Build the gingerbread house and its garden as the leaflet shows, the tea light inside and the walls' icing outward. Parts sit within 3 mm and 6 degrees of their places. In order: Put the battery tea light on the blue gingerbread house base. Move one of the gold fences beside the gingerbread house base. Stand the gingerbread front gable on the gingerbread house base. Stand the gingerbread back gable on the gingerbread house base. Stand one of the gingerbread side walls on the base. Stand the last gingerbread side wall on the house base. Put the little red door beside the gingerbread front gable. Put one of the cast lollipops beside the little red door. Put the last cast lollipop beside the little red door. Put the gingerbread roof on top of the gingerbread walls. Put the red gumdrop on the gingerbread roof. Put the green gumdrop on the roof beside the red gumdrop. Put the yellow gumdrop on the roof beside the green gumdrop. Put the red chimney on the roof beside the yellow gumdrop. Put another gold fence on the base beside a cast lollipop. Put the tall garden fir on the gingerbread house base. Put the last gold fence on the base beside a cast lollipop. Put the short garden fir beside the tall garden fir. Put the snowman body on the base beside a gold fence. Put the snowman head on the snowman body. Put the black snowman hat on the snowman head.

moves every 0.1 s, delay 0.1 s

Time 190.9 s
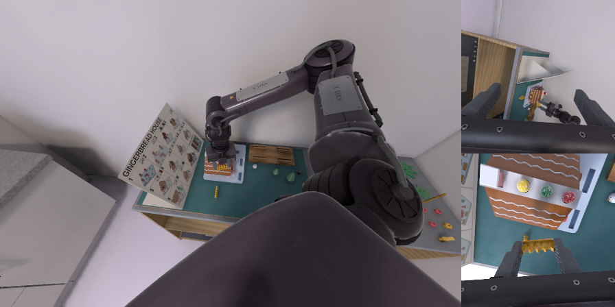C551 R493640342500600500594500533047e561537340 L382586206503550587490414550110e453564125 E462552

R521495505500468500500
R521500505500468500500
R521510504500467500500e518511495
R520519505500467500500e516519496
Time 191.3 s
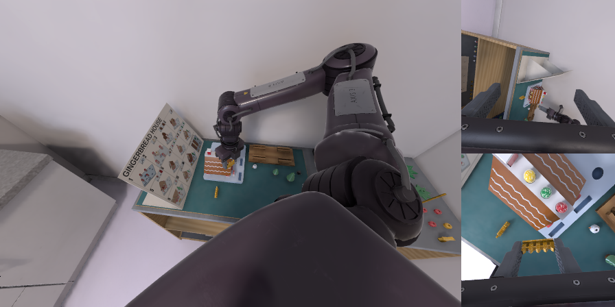C551 R502640345500600500567500574047e569540338 L382586206503550587490414550110e452564125 E462552

R521529505500468500500e512521497
R520535505501470500500e510520497
R516538504501475500500e505517499
R512536502500482500500e501517499
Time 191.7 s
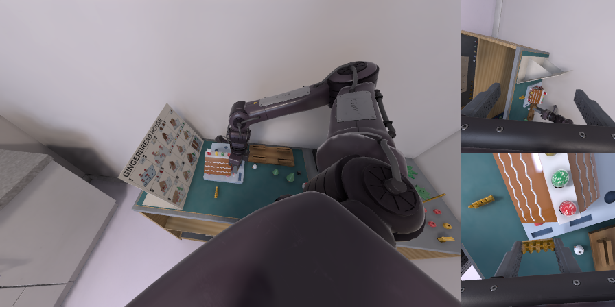C551 R511653347501600500526500597047e573548336 L382586206503550586490414550110e452564125 E462552

R506526501500490501500e499513500
R502516500
R501507499
R501502499
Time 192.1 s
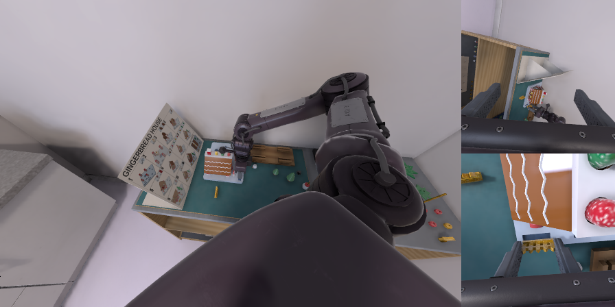C551 R513664347500600500513500599047e573552337 L382586206503550586491414550110e452564125 E462552

R500500499500500500500
hold
hold
R501500499
